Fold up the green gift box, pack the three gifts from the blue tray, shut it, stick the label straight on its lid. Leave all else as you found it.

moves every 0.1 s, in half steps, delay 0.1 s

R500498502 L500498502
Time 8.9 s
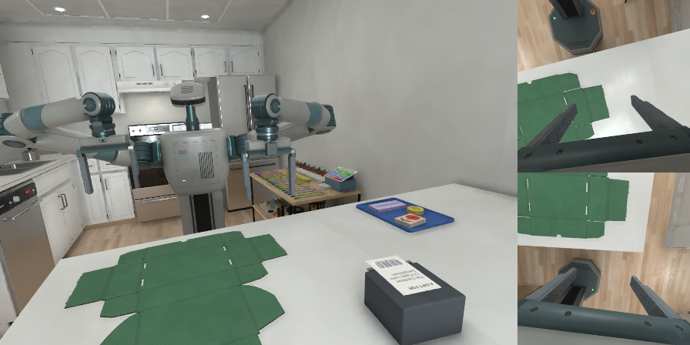C512 R378556457500600500403500477128e296504475 L503566448500600500597500524128e557512513

R500496502 L500496502
R500490502e503492496 L500490502e499494496
R500480502e503482496 L500480502e498484498
R501468504e503470496 L500468502e498470498
R501456504e503458496 L499456504e498460498
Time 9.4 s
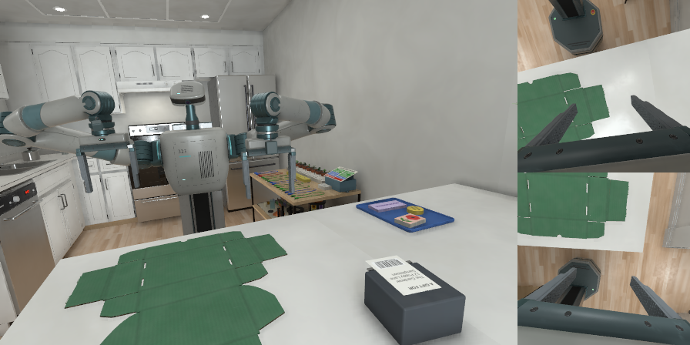C512 R378555457500600500403500477128e296503475 L503564448500600500597500524128e557511513

R501444504e503448496 L501444504e498448498
R500434502e504440499 L499434504e498440498
R500428502e504438499 L502428502e496438497
R500430502e504440499 L500430502e497440495
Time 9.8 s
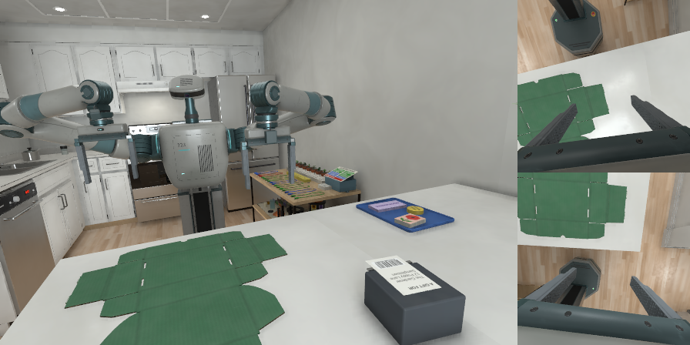C512 R378547457500600500403500477128e296496475 L503556448500600500597500524128e557504513

R500432502e505440497 L500432502e497442495
R500436502e505440497 L500436502e497442495
R500436502e503440496 L500438502e499442496
R499436504e503440496 L502438502e498440498
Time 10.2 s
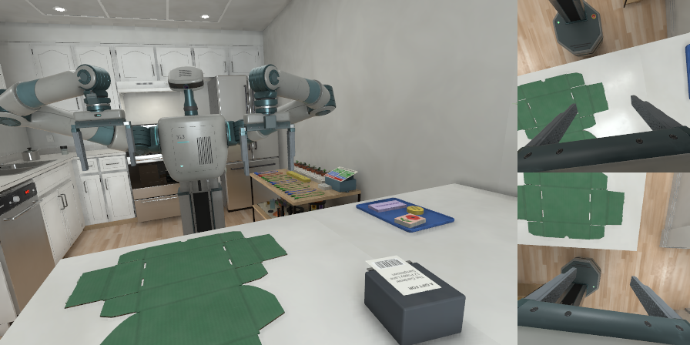C512 R378536457500600500403500477128e296486475 L503546448500600500597500524128e557494513

R501436504e503438496 L500436502e498440498
R501436504e503438496 L499434504e498438498
R500434502e503438496 L499434504e498438498
R500436502e503438496 L499436504e498440498
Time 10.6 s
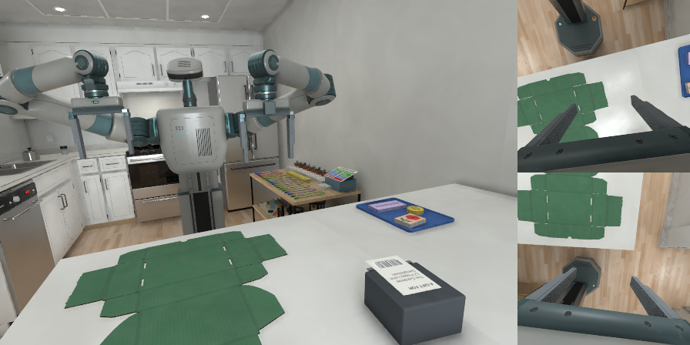C512 R378527457500600500403500477128e296477475 L503536448500600500597500524128e557485513

R500436502e503438496 L502436502e499440496
R500436502e502438498 L502436502e499440496
R500436502e502438498 L502436502e497440495
R499438504e503440496 L500438502e499442496
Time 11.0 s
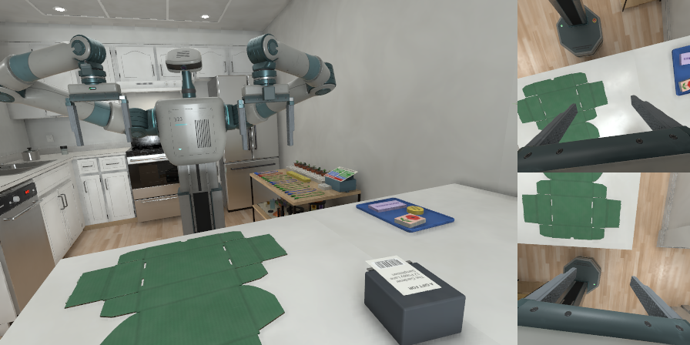C512 R378517457500600500403500477128e296467475 L503527448500600500597500524128e557475513

R501436504e503440496 L499436504e497440495
R501436504e503440496 L499436504e497440495
R502438502e505440497 L499438504e498440498
R500440502e503442496 L500440502e499442496
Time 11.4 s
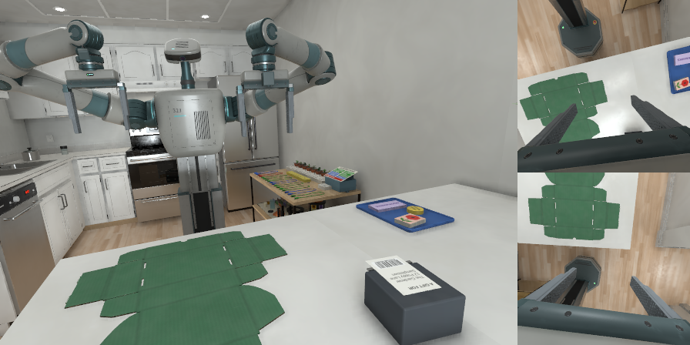C512 R378508457500600500403500477128e296458475 L503517448500600500597500524128e557466513

R500438502e503440496 L500438502e499440496
R500436502e503440496 L500436502e499440496
R499434504e503438496 L500436502e499438496
R499436504e503438496 L499436504e499440496
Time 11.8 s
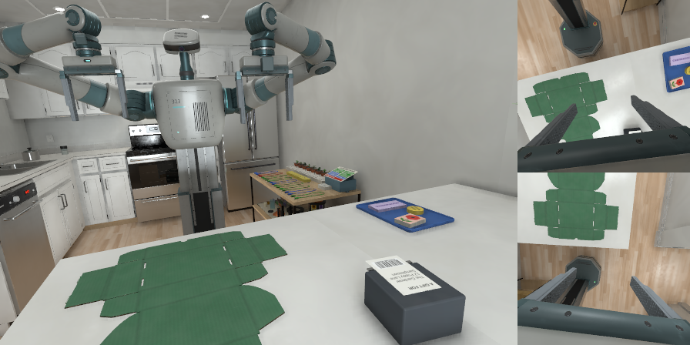C512 R378499457500600500403500477128e296448475 L503508448500600500597500524128e557456513

R499440504e503438496 L499440504e499440496
R501448504e503442496 L501448504e501444496
R501458504e503454496 L502458502e499456496
R502470502e503470496 L502472502e499470496
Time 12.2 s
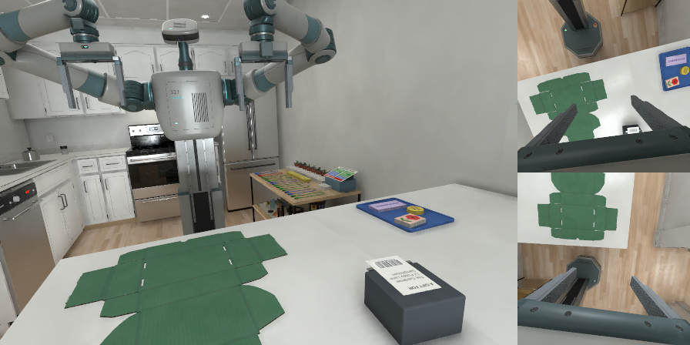C512 R378490457500600500403500477128e296439475 L503499448500600500597500524128e557447513

hold
L500490502
hold
R499496504
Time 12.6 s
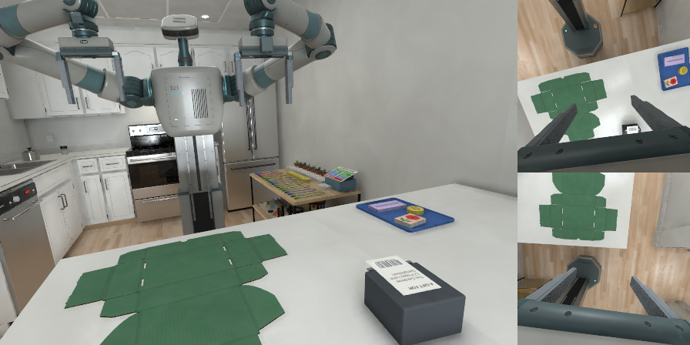C512 R378488457500600500403500477128e296435475 L503497448500600500597500524128e557443513

hold
hold
hold
B499499501
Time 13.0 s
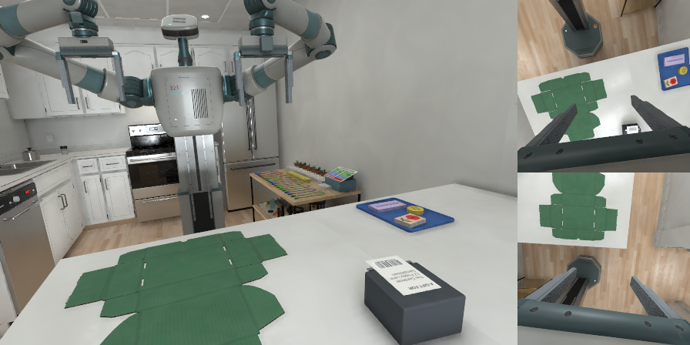C512 R378487457500600500403500477128e296435475 L503497448500600500597500524128e557443513

B495491506
L499498504 B488478514
B481463523
B477454528
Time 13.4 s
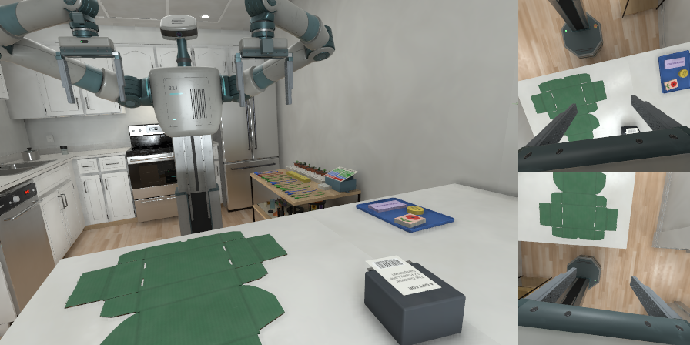C512 R377487458499600500403500474128e294435474 L503498451499600501596501526128e554443517

B475451530
B477455527
B481464522
B489479514
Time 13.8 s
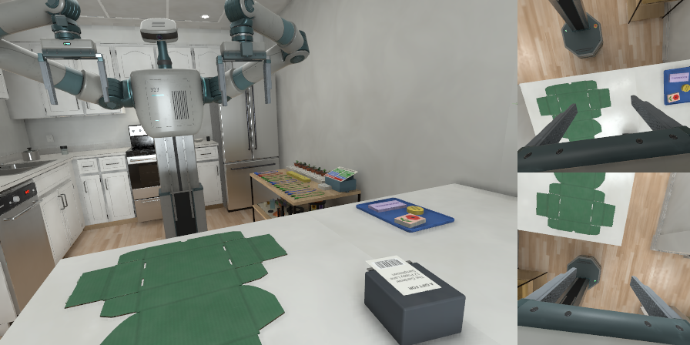C512 R362487461501600500406501466128e282435470 L488496464501600500594499534128e538442532

hold
hold
hold
hold
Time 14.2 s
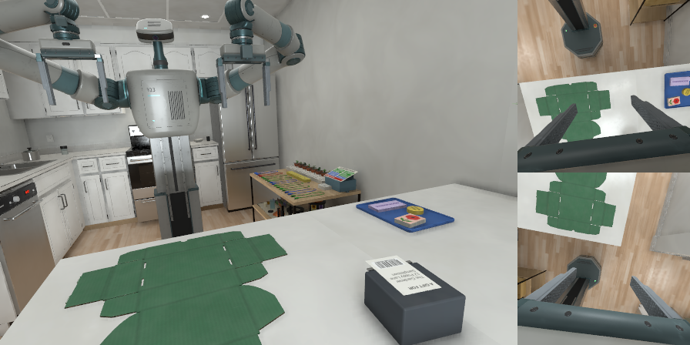C512 R364487459500600500406500465128e280434467 L490498465500600500593500536128e534443537

hold
hold
hold
hold
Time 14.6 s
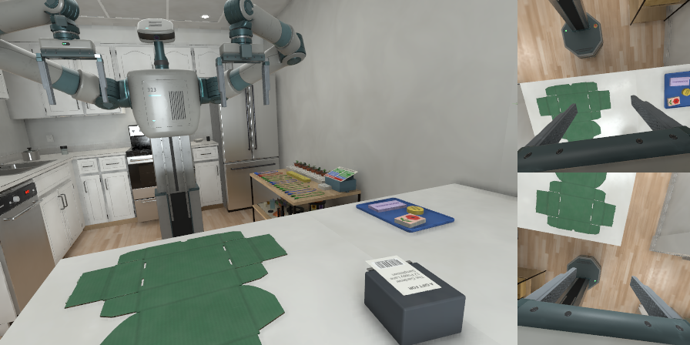C512 R362487460500600500406500465128e279435468 L487496466500600500594500535128e534443537

hold
hold
hold
hold
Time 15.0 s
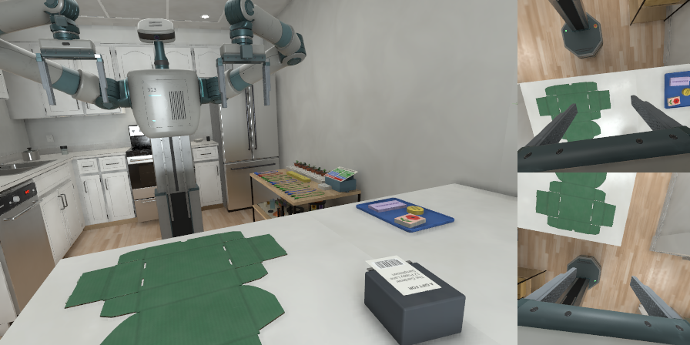C512 R363487460500600500406500465128e279435468 L489497466500600500594500535128e534443537

hold
hold
hold
L498502501499500502500
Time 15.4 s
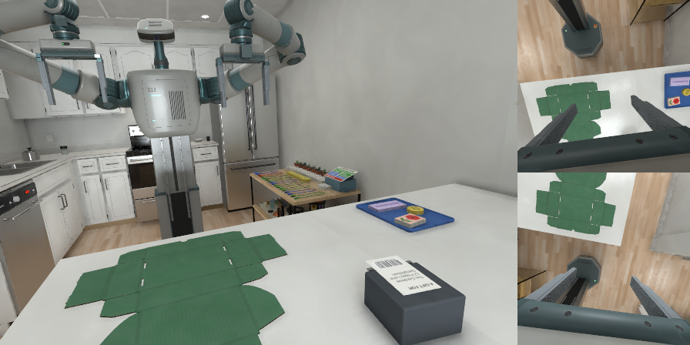C512 R362487460500600500406500465128e279435468 L488497466500600500594500535128e534443537

L492504500499498504500
L482508497500494508500
L472512495498492514500
L463516492497490518500
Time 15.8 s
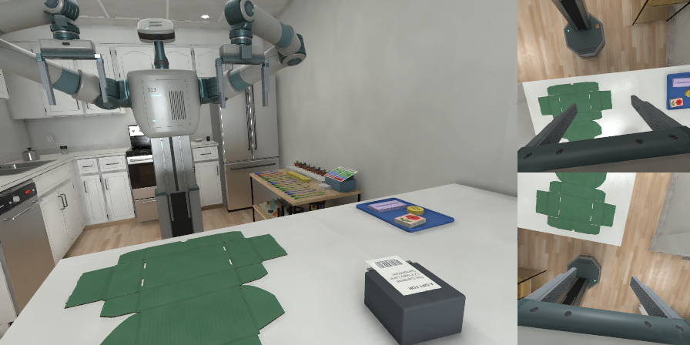C512 R363487460500600500406500465128e279435468 L487498465498600500593502537128e534443537

L453520490498486524500
L443524487499482529500
L433524486499478535500
L426524484500476539500
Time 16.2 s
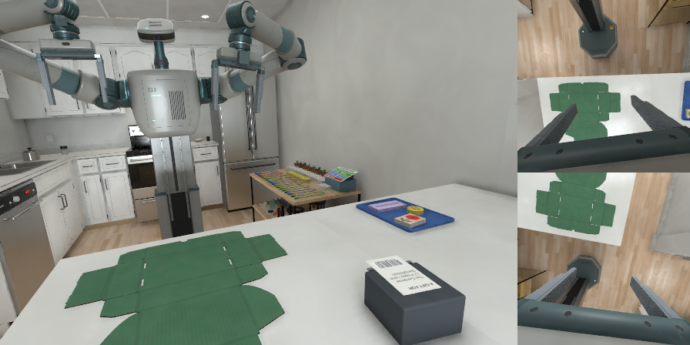C512 R362487460500600500406500465128e279435468 L479501464485599499589514543128e534447536

L418522482501472544500e508562492
L411518478502468548500e508568492
L407512477505464553500e508578492
L403504474509460558500
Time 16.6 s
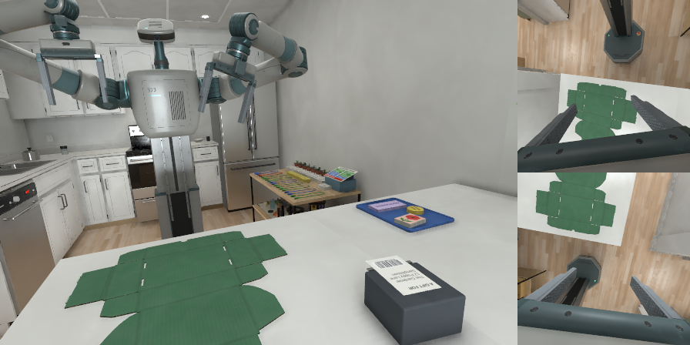C512 R362487460500600500406500465128e279435468 L467505460464593496576532556128e536455535

L404496472512456563500
L409488470517452569500e508588502
L414478465520448572500e507594506
L423470461526446575500e506602510
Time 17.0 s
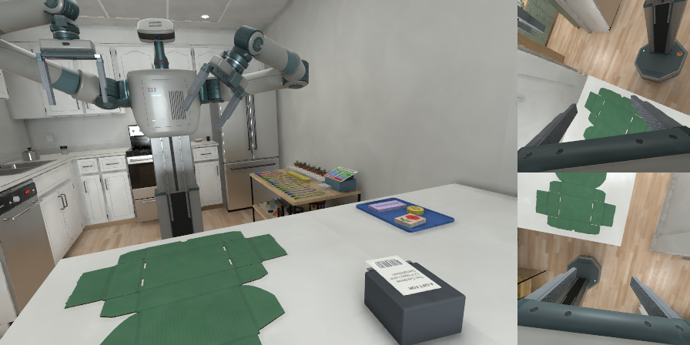C512 R362487460500600500406500465128e279435468 L452504456438578490548548574128e537466535

L437460456531444579500e505600514
L453454452538442584500e503604519
L471448445543440588500e502608525
L490442435550438594500
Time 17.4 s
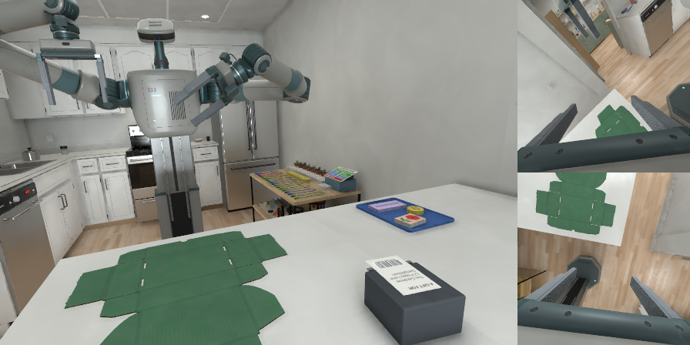C512 R362487460500600500406500465128e279435468 L442499449416550479504544590128e538481537

L513436427554438601500
L539430415561436611500
L567428404565436621500
L590434394571438624500
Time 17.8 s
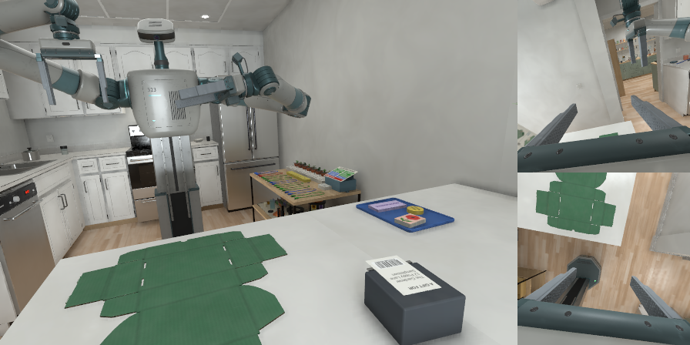C512 R362487460500600500406500465128e279435468 L444489437410512459459505591128e538496541

L604448389569444624500e478582513
L608466388568450617500e477564502
L608490390566454609500e475550491
L600516394565458600500e473542485
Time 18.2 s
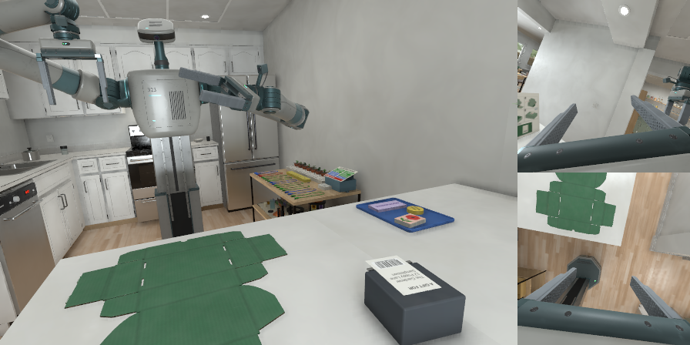C512 R363487460500600500406500465128e279435468 L459481420429480433452444567128e536508545

L593544400567460592500
L585570407568464586500
L574594416570466581500
L562614430571468575500e473520470
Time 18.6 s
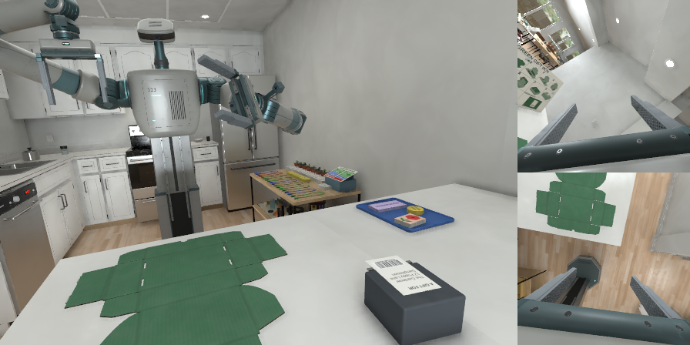C512 R362487460500600500406500465128e279435468 L473487404455480413479408532128e533513543

L548630442573470567500e474518472
L537642456575472559500e473516470
L528652472577476553500e475512471
L522658487579478546500e477506471
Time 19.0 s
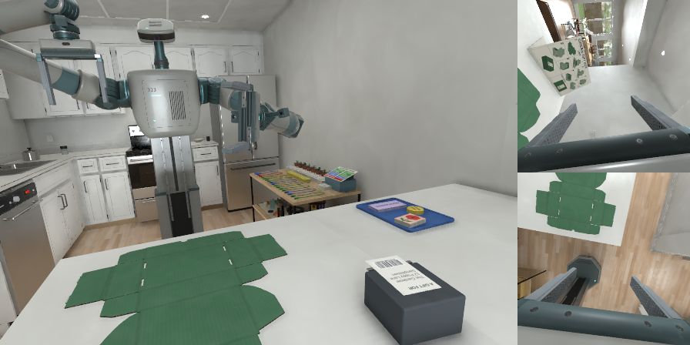C512 R362487460500600500406500465128e279435468 L481507395473503404512401494128e529516540

L519660505580478536500e479502472
L522654520578482527500e481498472
L524642533573484515500e484494473
L531628546568488508500e487494478
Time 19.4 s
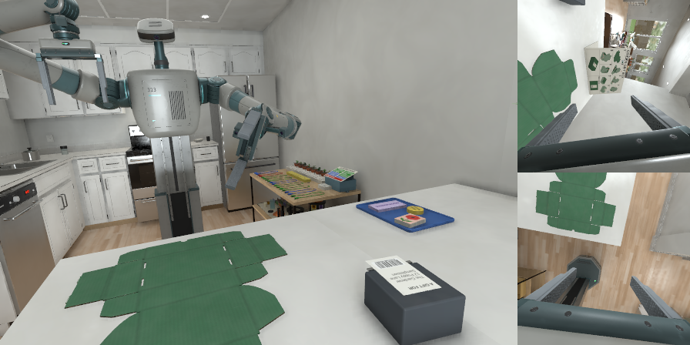C512 R362487460500600500406500465128e279435468 L484531394479537410533416458128e526517536

L536612553564492502500e489492478
L540596558558496499500e488496482
L543584563553498495500e490496483
L543572565549500494500e490498485
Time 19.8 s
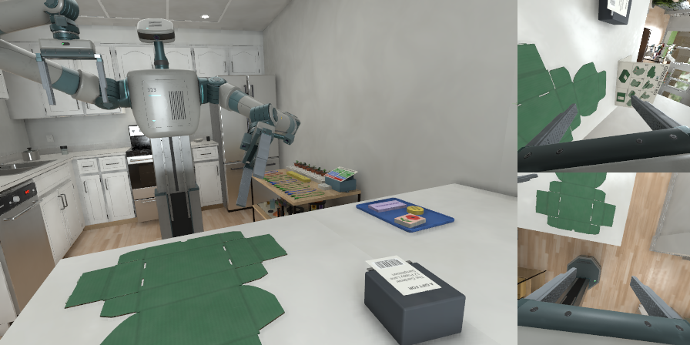C512 R362487460500600500406500465128e279435468 L490549402482564426536434434128e525517534

L543564565545500493500e491498487
L541552565541500494500e491498487
L537544562536502495500e492498490
L532538558534502497500e492498490
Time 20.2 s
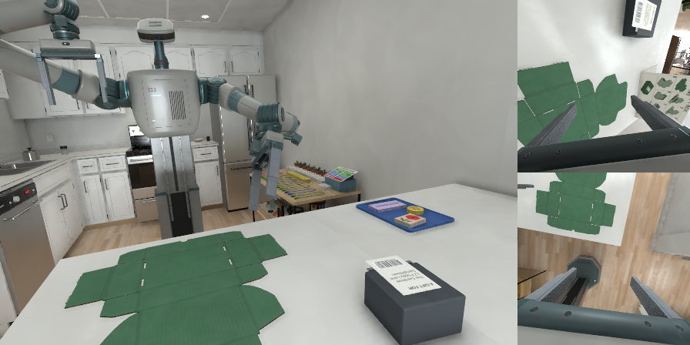C512 R362487460500600500406500465128e279435468 L496559411485581443534450420128e524517533

L529530555530504498500e492500490
L524524550525504498500e492500490
L520518542521504497500e494500492
L516514535517502498500
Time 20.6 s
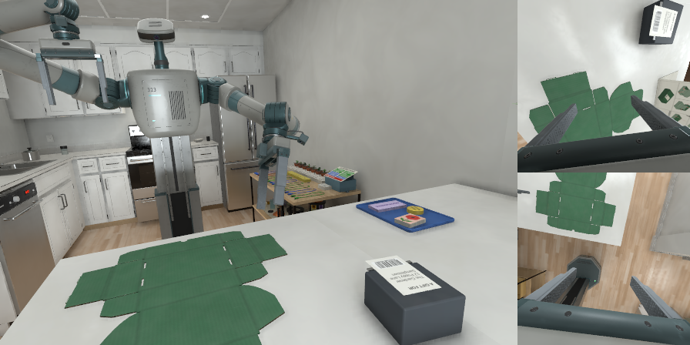C512 R362487460500600500406500465128e279435468 L501564419485589456532462413128e524517532

L511510528513502499500
L507506520508502500500
L503502513506502500500
hold
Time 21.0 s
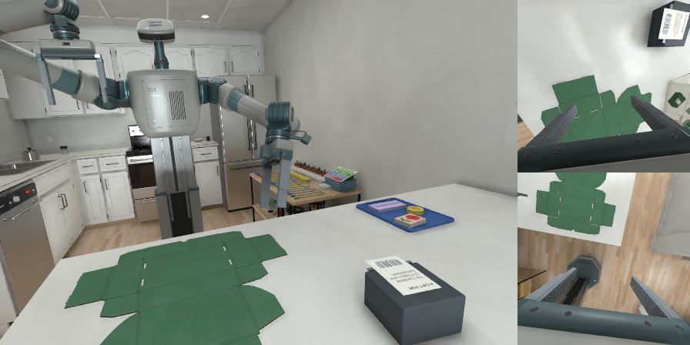C512 R362487460500600500406500465128e279435468 L503566423485591462531468410128e524516532

hold
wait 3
L501498504
L500496506
hold
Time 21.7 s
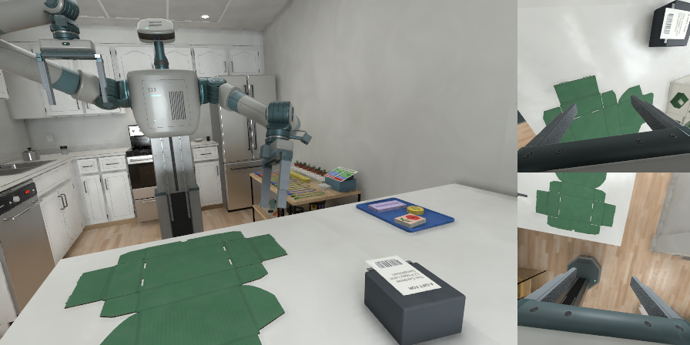C512 R362487460500600500406500465128e279435468 L503566423485592464530469410128e524516532

hold
hold
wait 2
R505502505502500499500
R512506509505500495500
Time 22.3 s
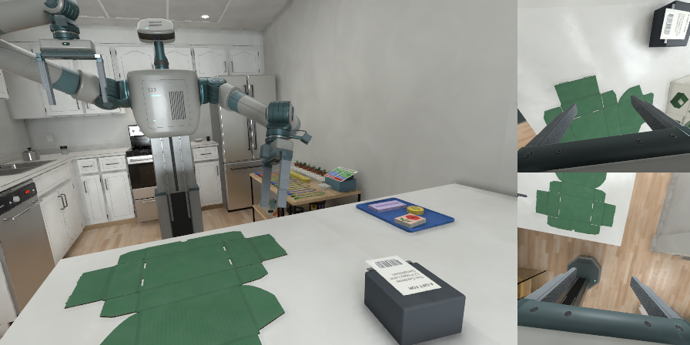C512 R362487460500600500406500465128e279435468 L503566423485592464530469410128e524516532

R523510514510500492500
R534514519516500488500
R543518526521500483500e507518487
R556520529527502478500e508522486
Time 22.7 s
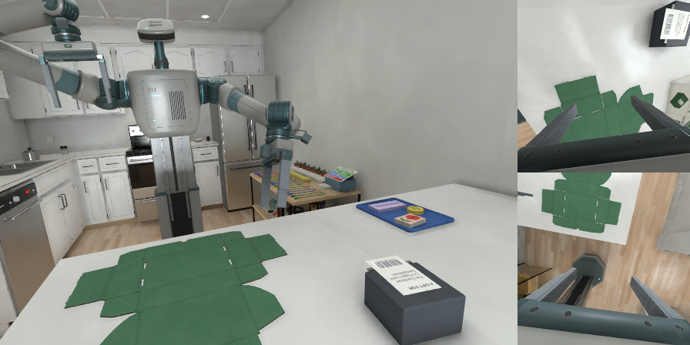C512 R366489462504600506407506465128e280436467 L503566424485592464530469410128e524516532

R565522534532502473500e508528484
R577520537535504470500e511534480
R587518538540508465500e512540478
R598514536543512462500e512542478
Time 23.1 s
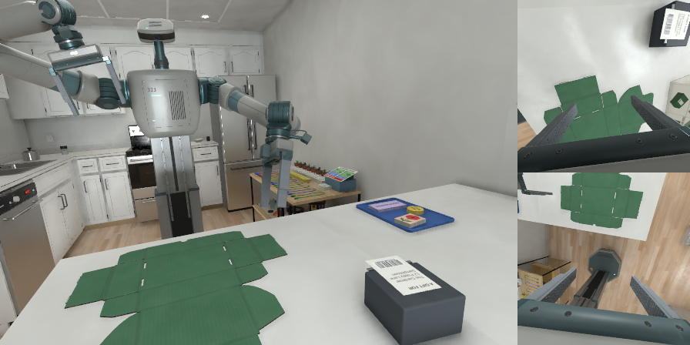C512 R376493466518596522408524468128e281440465 L503566424485592464530469410128e524516532

R606508530548518459500e512550476
R614502524549522455500e512556476
R620494509552528452500e512562476
R624490494555534450500e512570476
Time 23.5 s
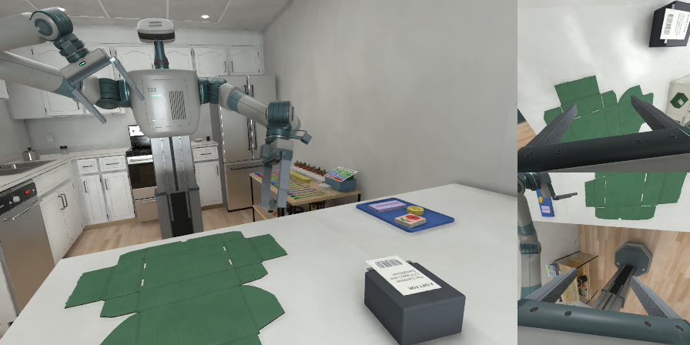C512 R392494470540582541414549485128e282446461 L503566423485592464530469410128e524516532

R624488469555542450500e512572478
R622490445556552451500e509576482
R618494415555560455500e508578484
R609506386555568457500e508586486
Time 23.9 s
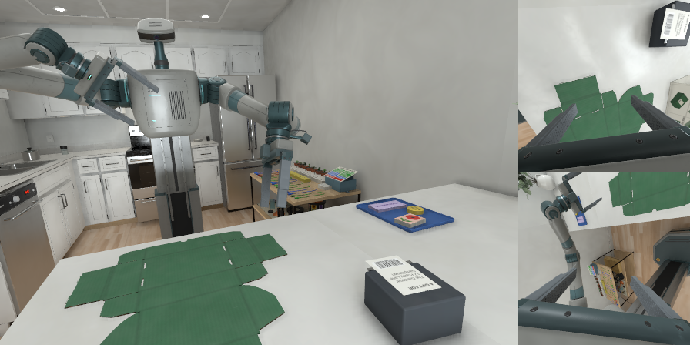C512 R411493466568555549430569519128e284456458 L503566423485592464530469410128e524516532

R594524355553576462500e505588489
R574550329554584469500e506592491
R551580307552590476500e503592497
R526608292552594485500e504590499
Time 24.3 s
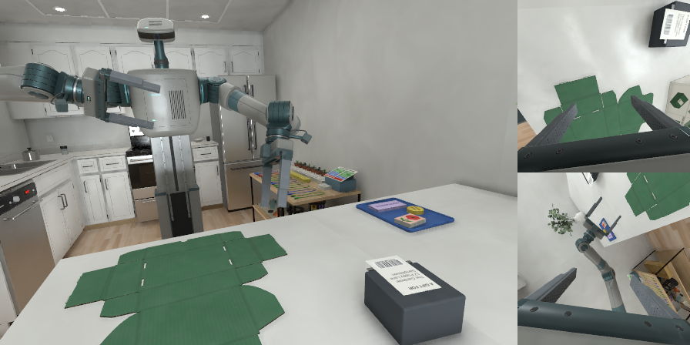C512 R425496444591527530460568561128e285468456 L503566423485592464530469410128e524516532

R507610287556598490500e508586500
R496580290569598489500e513574499
R491532301584598481500
R483496313595596471500
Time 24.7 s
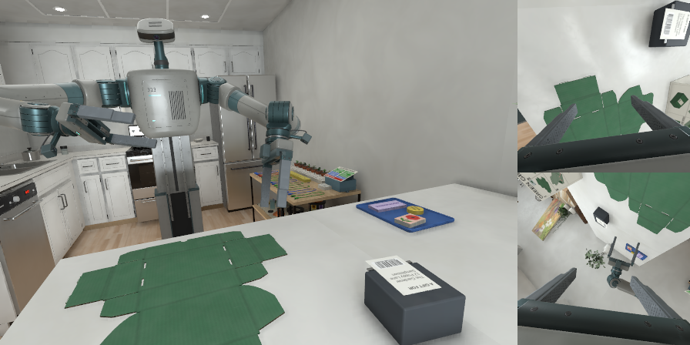C512 R427511412598517489502545589128e286481456 L503566423485592464530469410128e524516532

R475486330602594465500
R460496345605590464500e529542493
R449514366607586462500
R440538391607582464500
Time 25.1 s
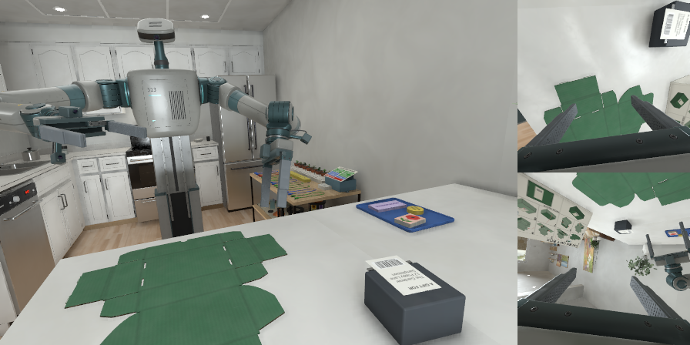C512 R423510385586517452550492587128e289487455 L503566424485592464530469410128e524516532

R435558417607578464500e528540495
R433572441606576468500e528538495
R434584462603572471500e530540496
R434598476600570475500e532540496
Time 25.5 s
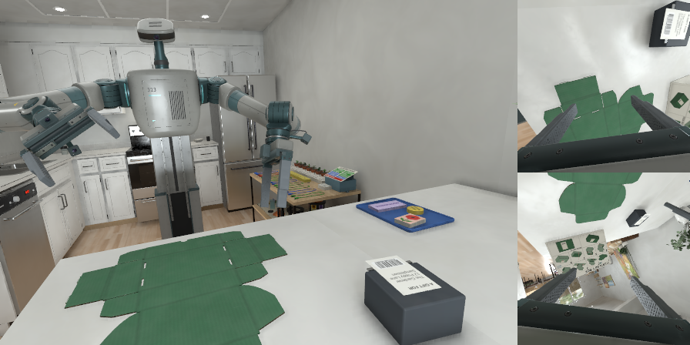C512 R413518372567535434570442541128e292493455 L503566423485592464530469410128e524516532

R431610486595568478500e534542497
R429620494591568483500e538544498
R430624506587564486500e540546498
R435618520584560489500e537544500
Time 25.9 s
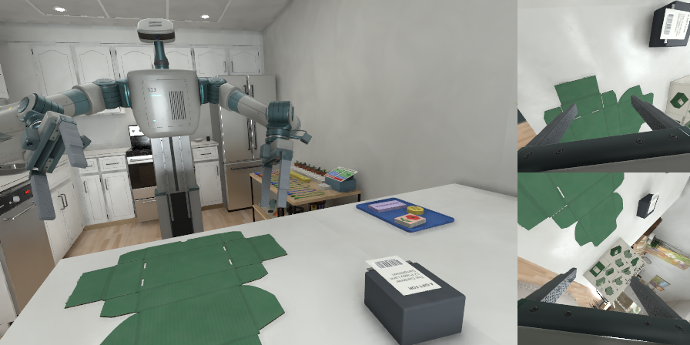C512 R403535369550560438566427482128e296499455 L503566423485592464530469410128e524516532

R443610535577554489500e535544501
R453600545572548492500e535540501
R461586552566542493500e532538502
R469574554559536495500e531534502
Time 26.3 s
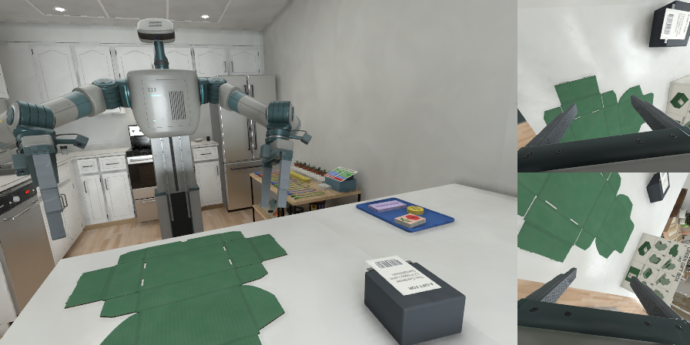C512 R394553373539580454549440437128e300506455 L503566423485592464530469410128e524516532

R474562553552530497500e526530503
R479552548544526497500e524526502
R484540543536520497500e522522502
R486530536527516499500
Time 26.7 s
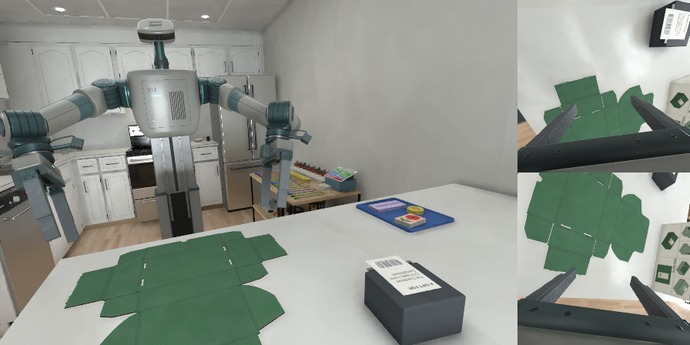C512 R391562381535589472536460416128e303510456 L503566423485592464530469410128e524516532

R491520527519510499500
hold
hold
hold
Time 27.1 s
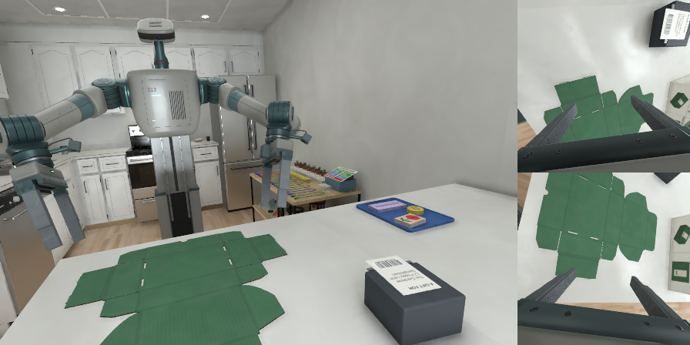C512 R389566385534592479530468410128e304512457 L503566424485592464530469410128e524516532

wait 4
R501494504
hold
hold
hold
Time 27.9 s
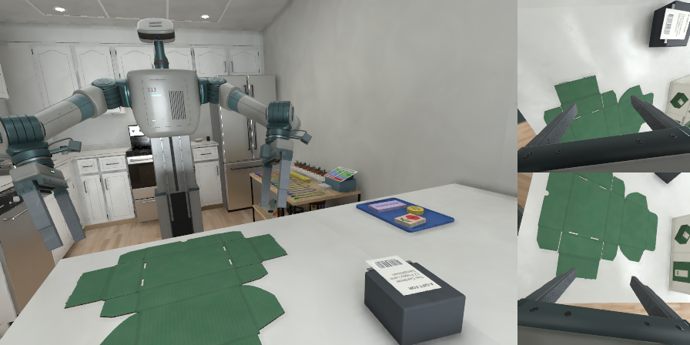C512 R389566385534592480530469410128e304512457 L503566423485592464530469410128e524516532

hold
R513532466488506507467 L510538472493494486460
R527568431476510514500 L520578441489488472460
R541598401465514522500 L526614416484484460460
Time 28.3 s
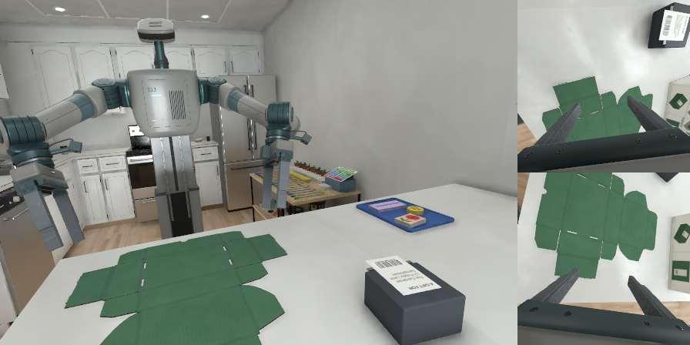C512 R390567383533592477530467410101e304513456 L504568422488592462531467411095e524516532

R544610390461516523500 L533624407483484456462
R538606404463514521500 L527618420484486460500
R527596431471510517500 L519604445487490470500
R513576468479506511500 L505580481491494479500
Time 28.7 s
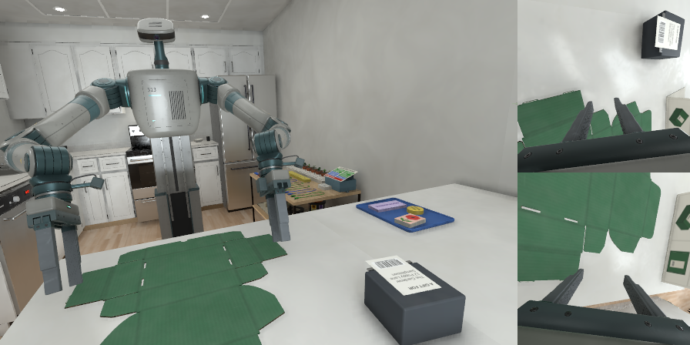C512 R396584367520589460528455415095e320518455 L508587408509589455530455416050e513522525

R500556500 L498558508
R491532525 L490534528
R488516538 L488516538
R484506543 L485506542
